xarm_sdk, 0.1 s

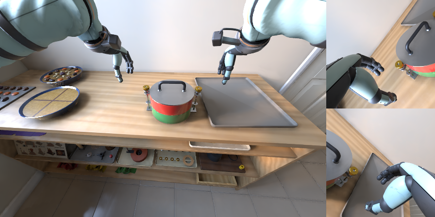R 572 -166 233, 0 0 -100, 98 -19 0, 50, tips 12 8 104, 20 71 105, 6 71 105. L 573 165 232, 0 0 -100, -98 18 0, 51, tips 13 -8 105, 20 -71 105, 6 -71 105. Base. Head 4 29. Camera 218 6 413, 72 6 -69, 7 -100 -2
right.set_servo_cartesian([572.5, -165.6, 232.6, 179.9, 0.1, 79.3])
right.set_gripper_position(530)
right.move_thumb(12.2, 7.8, 104.3)
right.move_index(20.3, 70.6, 105.2)
right.move_middle(5.7, 70.5, 105.2)
left.set_servo_cartesian([573.1, 164.8, 232.0, -180.0, 0.0, -100.5])
left.set_gripper_position(535)
left.move_thumb(12.8, -7.6, 104.6)
left.move_index(19.7, -71.0, 105.1)
left.move_middle(5.9, -70.8, 105.3)
base.move(0.0, 0.0, 0.0)
head.move(3.9, 28.9)

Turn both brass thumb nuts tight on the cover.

finish()
